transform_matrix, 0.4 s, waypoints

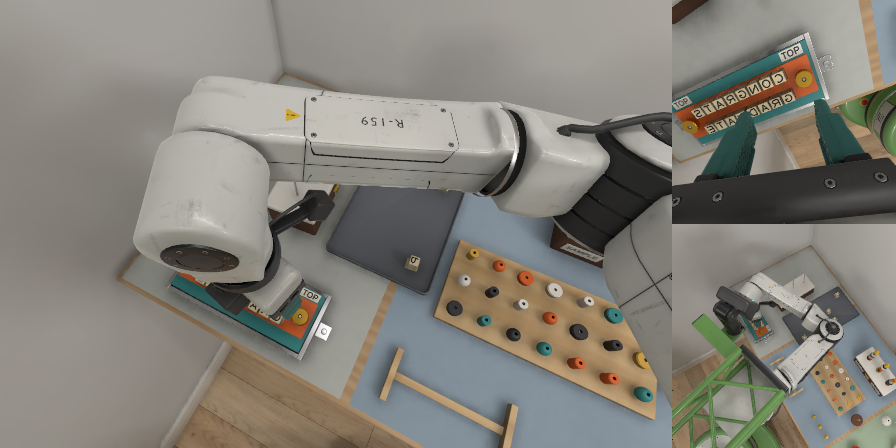R 584 309 943, 0 0 -100, -47 -88 0, 59. Base. Head 11 64. Camera 503 207 1352, 43 8 -90, 19 -98 0
matrix: 0.881 -0.473 0.001 0.584 -0.473 -0.881 0.000 0.309 0.001 -0.001 -1.000 0.943; gripper: 0.059
base: 0.000 0.000 0.000
head: 0.190 1.122

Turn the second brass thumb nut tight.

done
